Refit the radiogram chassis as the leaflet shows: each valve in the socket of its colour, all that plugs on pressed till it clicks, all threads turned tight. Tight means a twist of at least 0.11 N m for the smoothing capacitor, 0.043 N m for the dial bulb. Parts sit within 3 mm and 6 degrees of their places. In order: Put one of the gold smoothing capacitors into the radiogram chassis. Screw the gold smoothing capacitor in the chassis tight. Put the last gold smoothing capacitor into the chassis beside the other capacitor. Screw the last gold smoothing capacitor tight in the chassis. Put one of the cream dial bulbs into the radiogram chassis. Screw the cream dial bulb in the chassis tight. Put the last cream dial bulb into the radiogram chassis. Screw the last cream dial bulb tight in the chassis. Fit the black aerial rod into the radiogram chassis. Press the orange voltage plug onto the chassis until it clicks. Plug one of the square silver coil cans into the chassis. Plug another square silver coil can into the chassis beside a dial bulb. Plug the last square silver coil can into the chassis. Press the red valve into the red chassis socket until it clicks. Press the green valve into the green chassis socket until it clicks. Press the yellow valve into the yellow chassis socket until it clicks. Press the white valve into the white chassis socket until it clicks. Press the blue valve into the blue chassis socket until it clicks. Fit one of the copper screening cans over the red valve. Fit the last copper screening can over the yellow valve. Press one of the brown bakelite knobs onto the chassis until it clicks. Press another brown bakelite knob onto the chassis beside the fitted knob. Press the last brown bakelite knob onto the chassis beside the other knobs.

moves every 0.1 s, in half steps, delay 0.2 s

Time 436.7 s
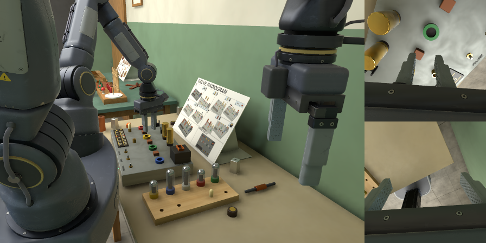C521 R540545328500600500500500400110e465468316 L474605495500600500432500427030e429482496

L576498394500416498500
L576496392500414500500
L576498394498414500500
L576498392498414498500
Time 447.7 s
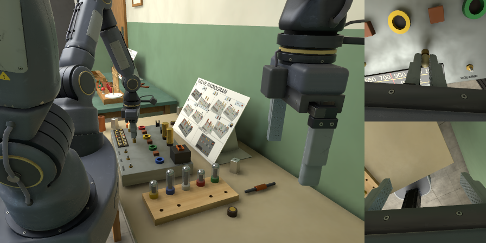C521 R540545328500600500500500400110e465468316 L455616506499600500494500400012e429484498

L500500500500616500500
L500500500500616500500
L500500500500616498500
L500500500500618498500
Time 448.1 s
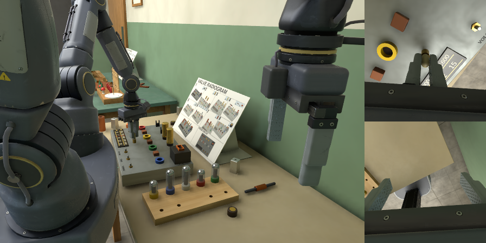C521 R540545328500600500500500400110e465468316 L455616506499600500421499439012e423486500

L500500500500618498500
L500500500500610500500e476514510
L500500500500570500500
L500500500500528498500
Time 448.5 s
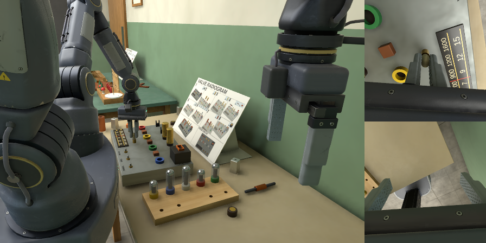C521 R540545328500600500500500400110e465468316 L455616506500600500402500519012e419488502

L500500500500504498500
hold
L500500500500498500510
L500500500500498500509
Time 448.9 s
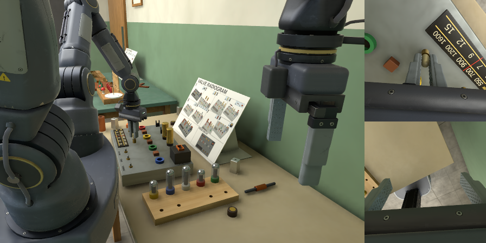C521 R540545328500600500500500400110e465468316 L455616506500600500413500550012e416489503

hold
L498500498
L498500498500496498500
L498498498500482500500
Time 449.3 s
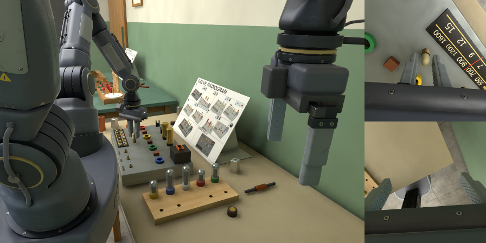C521 R540545328500600500500500400110e465468316 L455616506500600500413500549022e417490503

L496498498500464500500
L498498498500428500500
L498500498500396500500
L500500498500380500500
